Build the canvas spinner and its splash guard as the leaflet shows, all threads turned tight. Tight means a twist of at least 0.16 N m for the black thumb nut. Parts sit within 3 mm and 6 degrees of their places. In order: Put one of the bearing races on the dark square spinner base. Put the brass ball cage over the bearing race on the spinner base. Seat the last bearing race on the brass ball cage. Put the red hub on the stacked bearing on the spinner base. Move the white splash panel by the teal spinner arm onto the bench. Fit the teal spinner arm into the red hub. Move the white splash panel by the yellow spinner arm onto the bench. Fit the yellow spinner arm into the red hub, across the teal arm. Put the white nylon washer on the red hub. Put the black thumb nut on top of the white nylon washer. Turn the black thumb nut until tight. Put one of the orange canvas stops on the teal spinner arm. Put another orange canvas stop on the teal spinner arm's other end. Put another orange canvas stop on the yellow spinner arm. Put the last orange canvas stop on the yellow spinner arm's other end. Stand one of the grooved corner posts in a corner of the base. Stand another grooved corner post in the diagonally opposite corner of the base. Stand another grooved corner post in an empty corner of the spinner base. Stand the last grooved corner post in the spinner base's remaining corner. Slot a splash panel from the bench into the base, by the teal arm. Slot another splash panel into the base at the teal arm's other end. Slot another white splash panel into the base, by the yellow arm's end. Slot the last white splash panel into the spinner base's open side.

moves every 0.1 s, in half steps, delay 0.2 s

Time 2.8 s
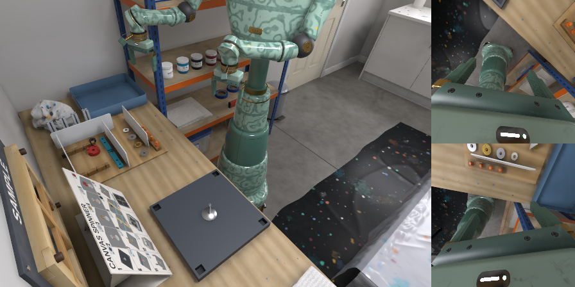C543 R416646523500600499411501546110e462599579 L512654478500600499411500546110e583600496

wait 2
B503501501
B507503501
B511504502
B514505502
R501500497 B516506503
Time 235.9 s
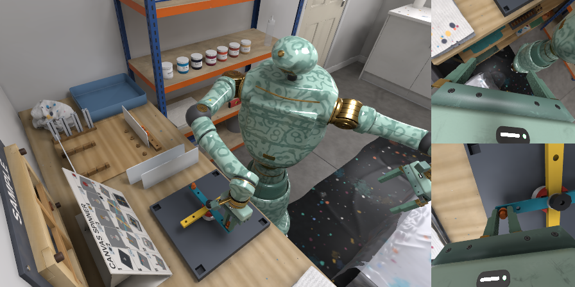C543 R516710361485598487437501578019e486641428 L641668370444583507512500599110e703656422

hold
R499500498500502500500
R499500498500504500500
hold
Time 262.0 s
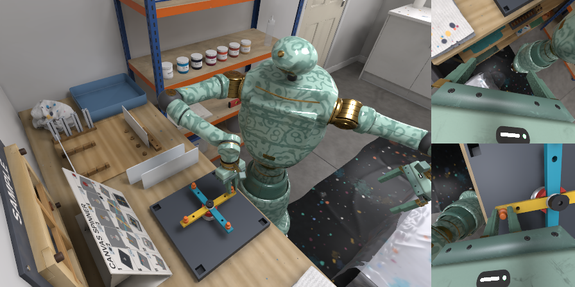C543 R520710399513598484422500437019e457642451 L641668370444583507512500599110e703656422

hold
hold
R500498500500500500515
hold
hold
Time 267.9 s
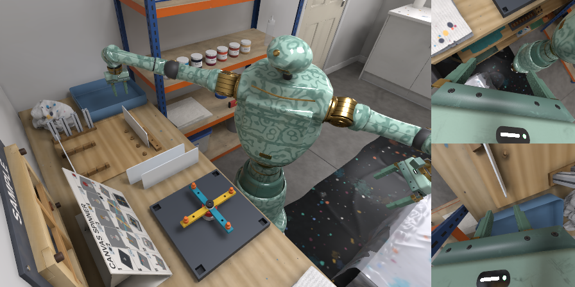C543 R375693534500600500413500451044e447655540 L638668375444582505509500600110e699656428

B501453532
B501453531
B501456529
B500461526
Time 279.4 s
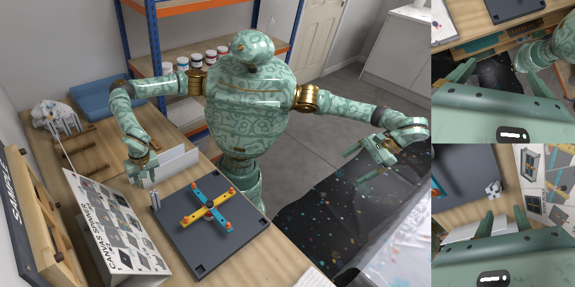C543 R436696396501600498414500448044e409640462 L622668398444583495492500600110e672656462

R417498567494530499500
R417500567496530498500
R415500568496528498500
R415498568494528499500
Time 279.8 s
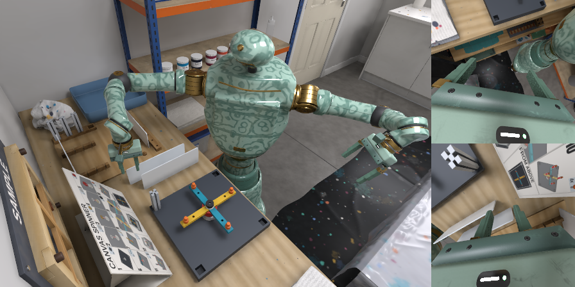C543 R418696410502600493405500468044e401643482 L622668398444583495492500600110e672656462

R417498567496528501500
R416498565496530501500
R416500565496530501500
R417500567496528501500
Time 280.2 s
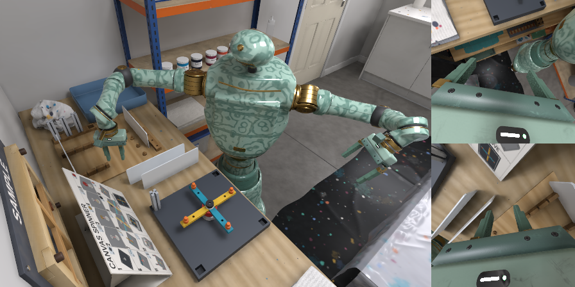C543 R400696425501599489401500489044e399646501 L622668398444583495492500600110e672656462

R415498568496528501500
R415498568496528501500e512518553
R414498566494528502500e513520547 Le498506497
R414500566494530502500e513518540
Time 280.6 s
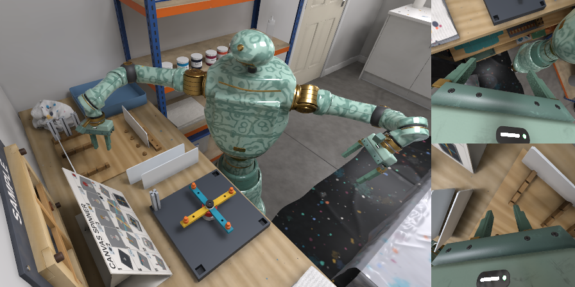C543 R382696439499599485401500510044e401649516 L622668398444583495492500600110e672656462

R415498568495530503500
R415500568497528502500
R414498566495528503500
R414498566495530503500e508506512
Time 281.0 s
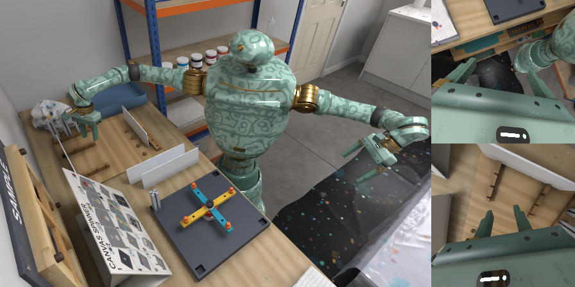C543 R364696454494598482405500532044e403652525 L622668398444583495492500600110e672657461

R414498569495530503500e503508505
R414498566496528505500e499502498
R414498566496528505500e495498489
R414498566496530505500e493496483
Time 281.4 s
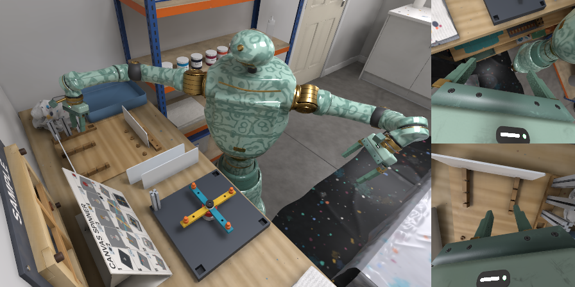C543 R346696469489597480414501551044e405654527 L622668398444583495492500600110e672657461

R415498563496528505500e491492472
R420498560496526505500e487486463
R431496552497524507500e486488459
R442496542499520506500e486482451
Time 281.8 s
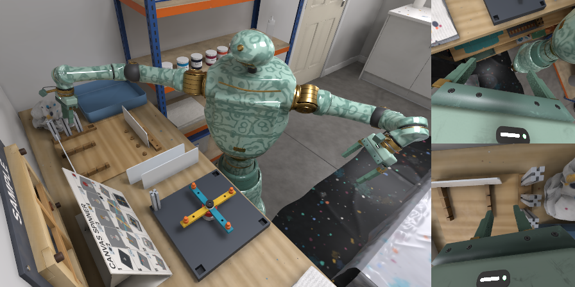C543 R328696483483596480426501568044e403653524 L622668398444583495492500600110e672657461

R454498532499514503500
R466498521499510503500
R481498511501506504500
hold
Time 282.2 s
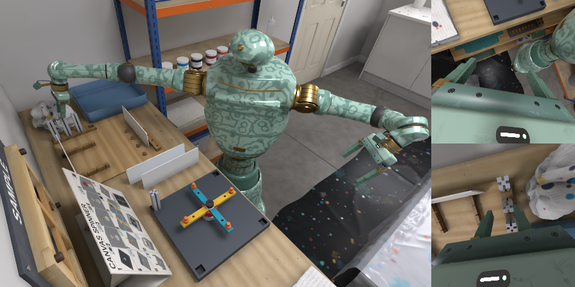C543 R317696492479596481436501577044e400648513 L622668398444583495492500600110e672657461

hold
hold
hold
hold
R506502505
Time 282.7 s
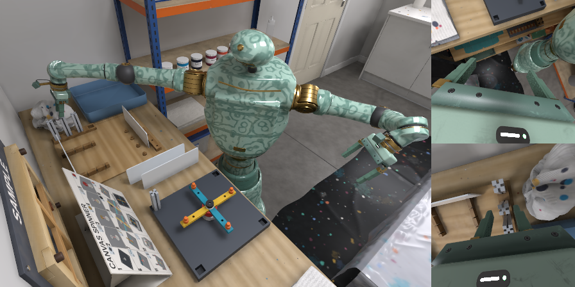C543 R315696493477595481437500578044e400647510 L622668398444583495492500600110e672657461

R515506511
R524512520
R529514524
R531516527
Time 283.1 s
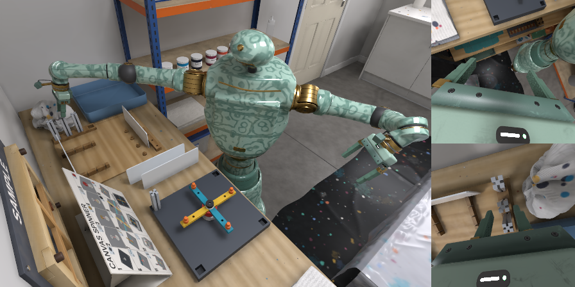C543 R317697494477595482437500578044e401649515 L622668398444583495492500600110e672657461

R531520525499502498500
R524528520
R513536513
R506536505
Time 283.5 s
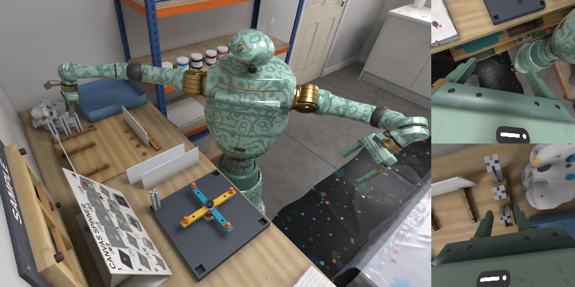C543 R323701500477595482438500579044e405654528 L622668398444583495492500600110e672657461

R503532501
R500524500e503516498
R501516502e503510501
Re500504500
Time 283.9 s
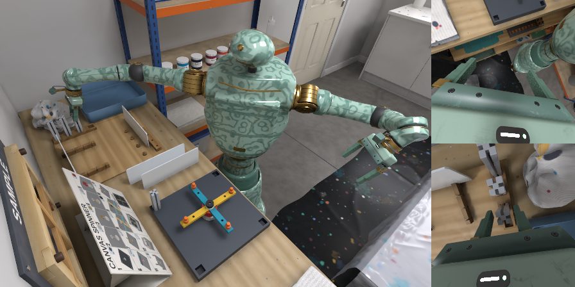C543 R325709501477596482438500579044e407657531 L622668398444583495492500600110e672657461

hold
hold
R500500500
hold
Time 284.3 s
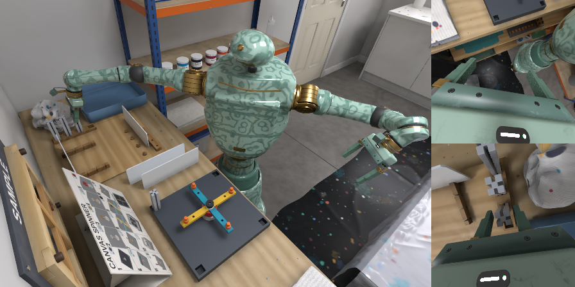C543 R325710501477596481438500579044e407658531 L622668398444583495492500600110e672657461

hold
R500500500500500500474
hold
hold
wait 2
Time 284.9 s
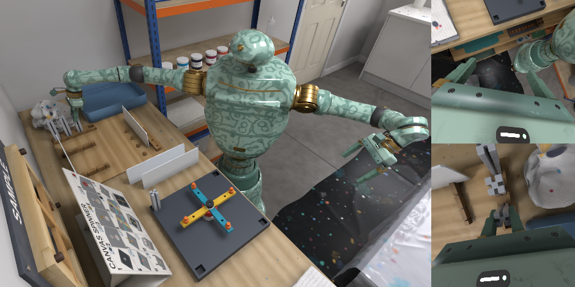C543 R325710500477596482438500579025e407658531 L622668398444583495492500600110e672657461

hold
R499488503
R499476503
R502460499
R505448494501498502500
R523446477501494502500
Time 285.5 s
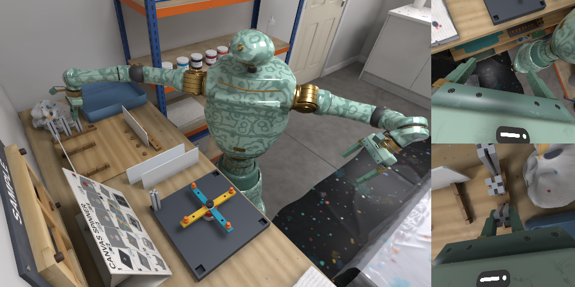C543 R325707501477596482438500579026e407657531 L622668398444583495492500600110e672657461

R543454456500490500500
R562468438499486498500
R573480426499482498500e512506521
R579486421499480498500e509506516 Le501494502
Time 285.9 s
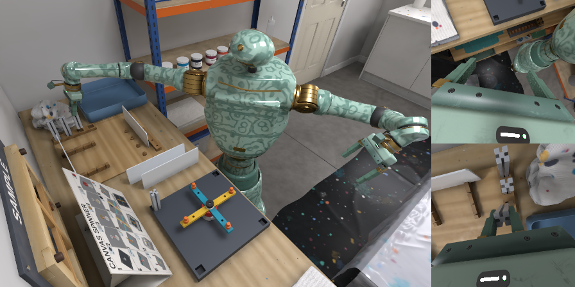C543 R329697496477595481435499576026e408656534 L622668398444583495492500600110e672657461

R581486420499480498500e504502509
R581486420499482498500e501494502
R579486421499482498500e498494494
R582486422499480498500e493494490
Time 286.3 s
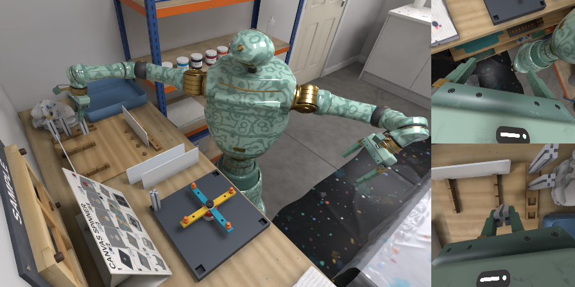C543 R345693480480595478426499567026e410656538 L622668398444583495492500600110e673656462

R583486423499480498500
R584486425499480498500
R584486425501480497500
R584484425501480497500e483490468
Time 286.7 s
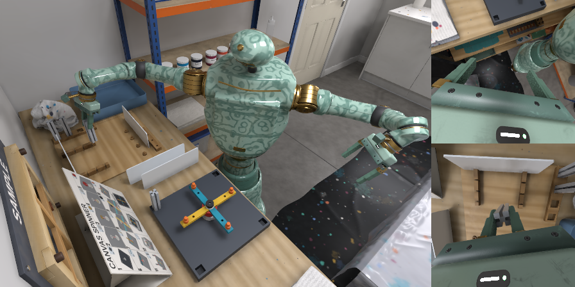C543 R364690461483595475416500555026e408654535 L622668398444583495492500600110e673656462

R586486427499480498500e483492461
R587484428499480498500e481490455
R589484432499482498500
R590484433500482500500
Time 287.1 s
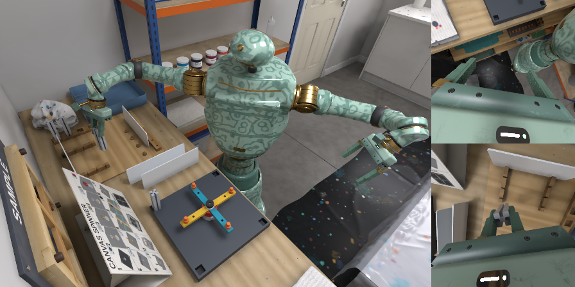C543 R382687445487596473409500542026e404651527 L622668398444583495492500600110e672656462

R590484436500480500500
R591484438499480498500
R592486439499480498500
R593490441499480498500
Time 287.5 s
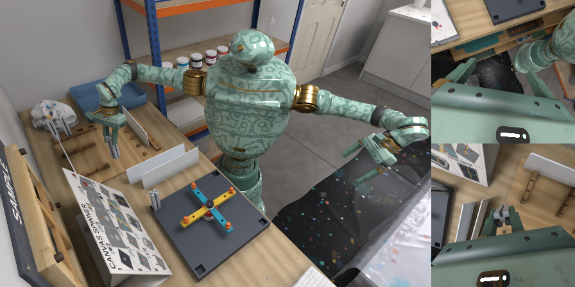C543 R399684433490596472405499531026e401648518 L622668398444583495492500600110e673656462

R594490443500480500500
R596492446500480500500
R598492448499480498500e502480418
R599492449499482498500e508476417
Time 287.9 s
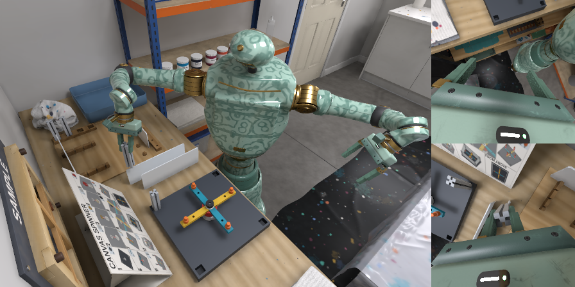C543 R419681420495596471401500517026e399645502 L622668398444583495492500600110e672656462

R600492451499482498500e515476412
R600494455499480498500
R600492455499480498500
R603492459500480500500
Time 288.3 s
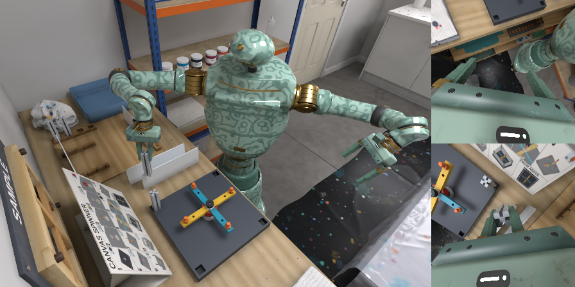C543 R443680407500596471400500501026e402640479 L622668398444583495492500600110e673656462

R604492460500480500500
R603492463499480498500
R603492466499482498500
R604496468499482498500
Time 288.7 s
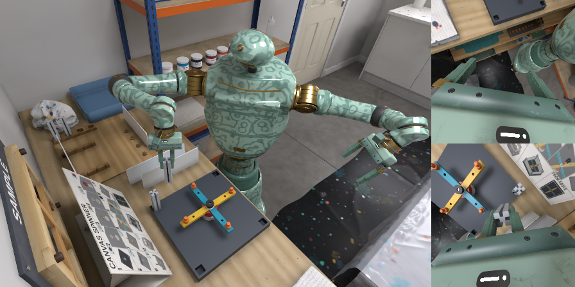C543 R462679399503596471401500488026e408637464 L622668398444583495492500600110e672656462

R606498466499480498500
R607502468499480498500
R606504471497482499500
R606510474497482499500
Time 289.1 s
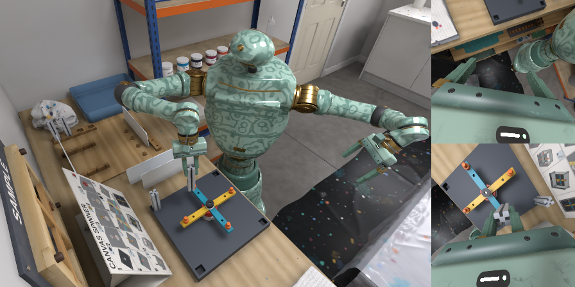C543 R484678391508596472403500474026e420634447 L622668398444583495492500600110e672656462

R604516475499482498500
R603526473499482498500
R601534474499482498500
R599538478499482498500
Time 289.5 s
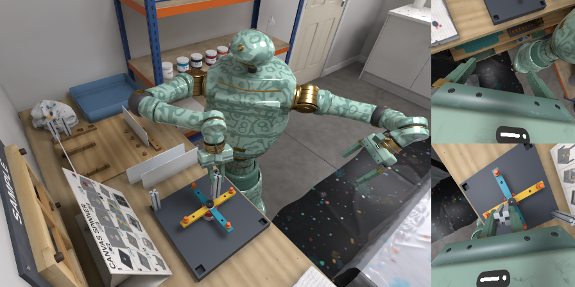C543 R510681385512596474408500460026e441636430 L622668398444583495492500600110e672656462

R597540479499482498500
R596540480497484499500
R587536482497486499500
R553522488500490500500
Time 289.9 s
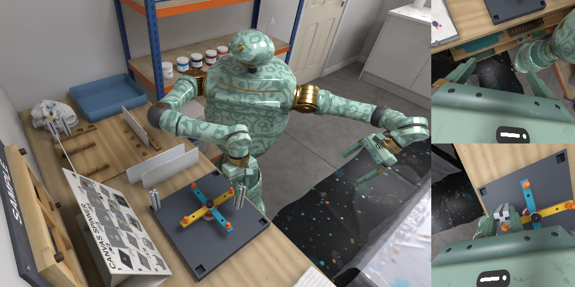C543 R532690380515596476415500448026e460642423 L622668398444583495492500600110e673656462

hold
R496498498499500498500
R497498499
hold
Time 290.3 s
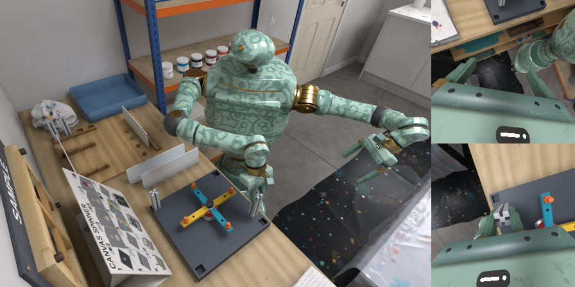C543 R541694378516596477418500443026e467645421 L623668398444583495492500600110e673656462

hold
hold
R524510496500496500500
R549520490500492500500
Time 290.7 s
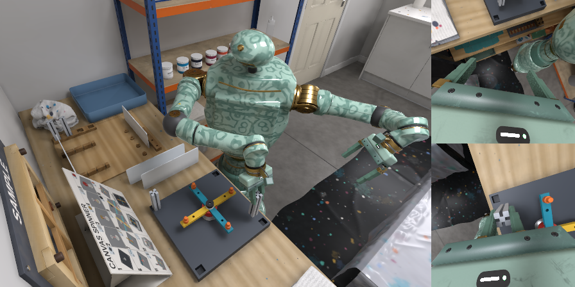C543 R541694378517596476418500443026e466645421 L622668398444583495492500600110e673656462

R552522491500492500500
R537514494498494501500
R518506498497496499500
hold
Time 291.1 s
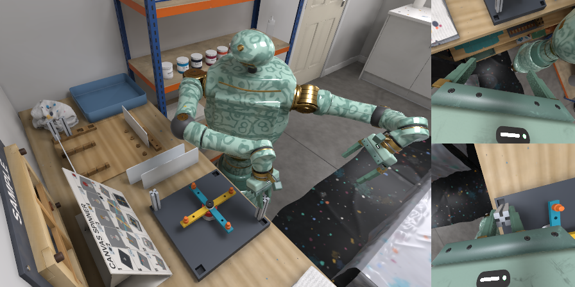C543 R549698376518596477420501440026e474647421 L623668398444583495492500600110e673656462

hold
hold
R501506502
R504514502501500502500
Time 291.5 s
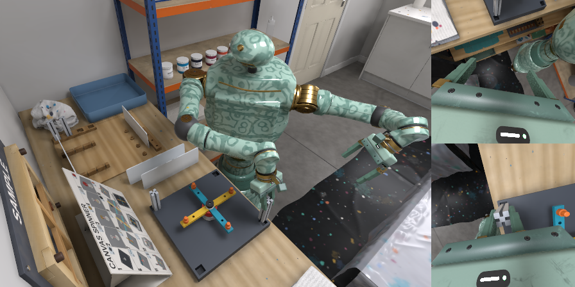C543 R551699375518595477421500438026e476648420 L622668398444583495492500600110e672656462

R505518504
R507518503
R506518501502500499500
R503514498
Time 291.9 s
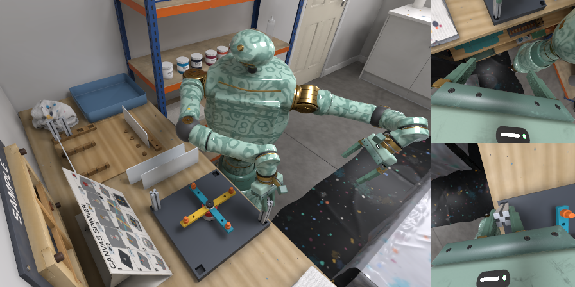C543 R552702376518596477421500438026e477650420 L622668398444583495492500600110e673656462

R502510496
R501506497
R500504500
hold
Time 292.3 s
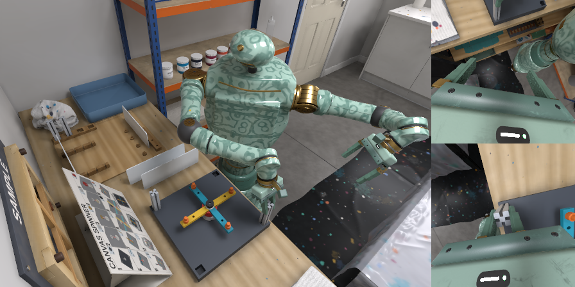C543 R553705375518596478421500438026e479652421 L622668398444583495492500600110e673656462

hold
hold
R500508500
R500516500
R500520500
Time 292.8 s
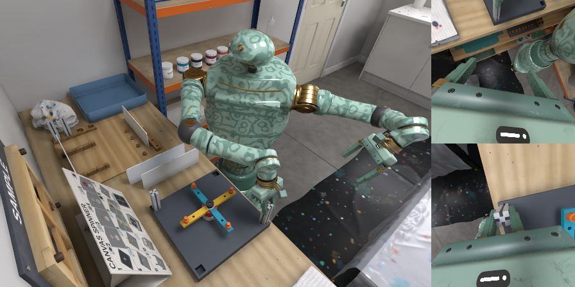C543 R553706375518596478421501438026e479652421 L622668398444583495492500600110e672656462

R500516500
R500508500
hold
hold
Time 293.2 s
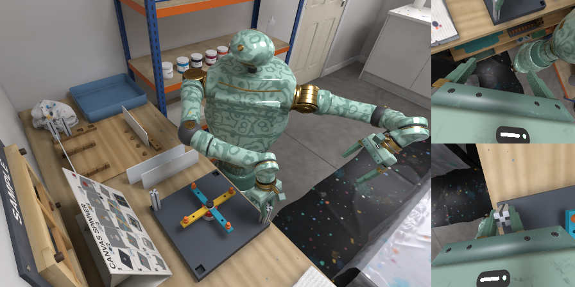C543 R553710375518596478421501438026e479655421 L622668398444583495492500600110e672656462

R500500500499500498518
hold
hold
hold
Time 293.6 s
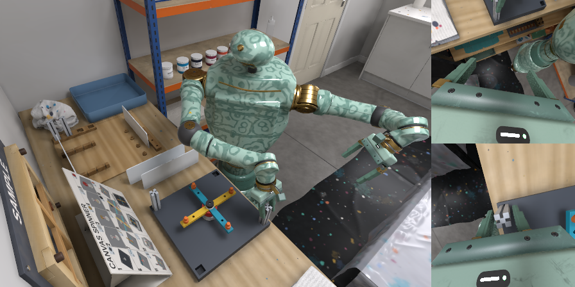C543 R553710375518596478421501438044e479655421 L622668398444583495492500600110e673656462

hold
hold
hold
hold
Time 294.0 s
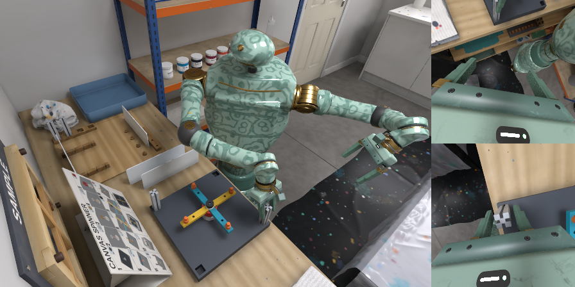C543 R553710375518596478421501438044e479655421 L622668398444583495492500600110e673656462

R501488502
R500476500
R500458500
R493444500
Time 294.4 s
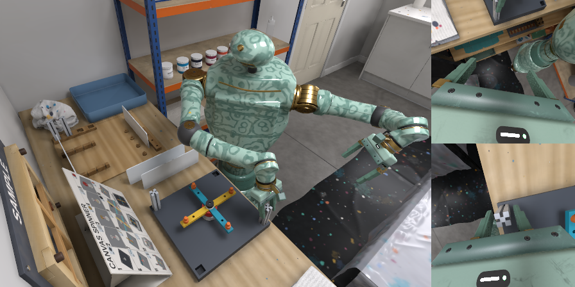C543 R553708375518596478421501438044e479654421 L622668398444583495492500600110e672656462

R470444502498504501500
R438454501498510501500
R410472503499514498500
R393490503499516498500
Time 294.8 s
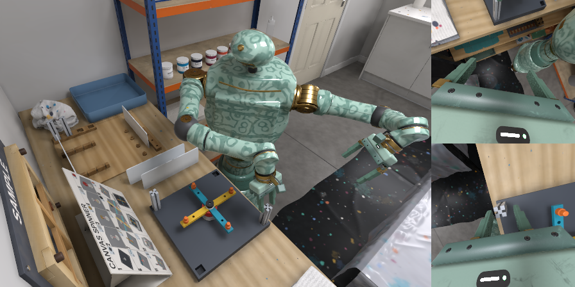C543 R549698375518596476420500440044e476649420 L623668398444582495492500600110e673656462

R386498503497518499500
R385500506497518499500
R384500507497518499500
R384502507499518498500
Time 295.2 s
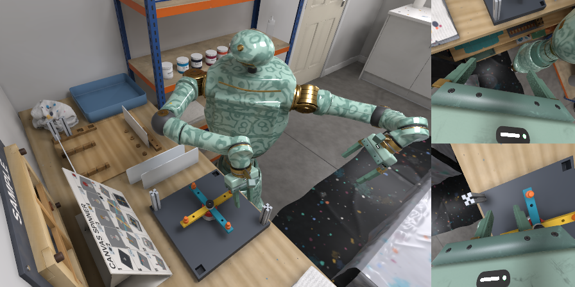C543 R526695376516595472413500450044e456646423 L622668398444583495492500600110e672656462

R385502509499518498500
R385502509497518499500
R384500511497518499500
R384500514497518499500
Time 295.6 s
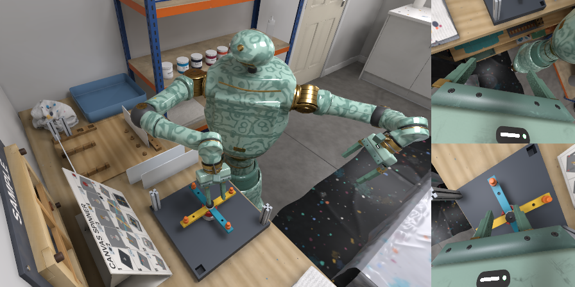C543 R501695377513594469407501462044e436646432 L622668398444582495492500600110e673656462

R385500516497518499500
R386498518497518499500
R390498520498520501500
R389500523497520502500
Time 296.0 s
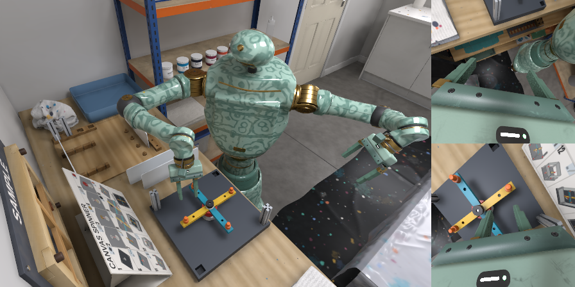C543 R477695380510593465403501475044e419647446 L622668398444583495492500600110e672656462

R389500525496518501500
R388498528497518499500
R388498531497520499500
R390500534496520501500
